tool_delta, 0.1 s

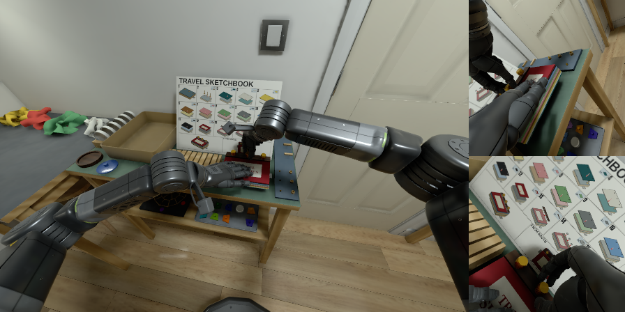R 48 380 423, -4 100 1, -17 -1 99, 22, tips 14 27 124, 25 64 125, 6 64 124, -10 43 56, -22 42 51. L -30 426 285, 9 99 8, -77 12 -62, 30, tips 56 -104 75, 27 -143 96, 4 -153 102, -18 -145 98, -40 -123 85. Base. Head 4 33. Camera 1258, -1 68 73, 100 1 0

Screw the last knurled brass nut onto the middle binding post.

R500500500500500447499t501501500i499501500m500500501r500496505l500499504 L500505510492501500485t500500500i500500500m501521518r500501501l500501501
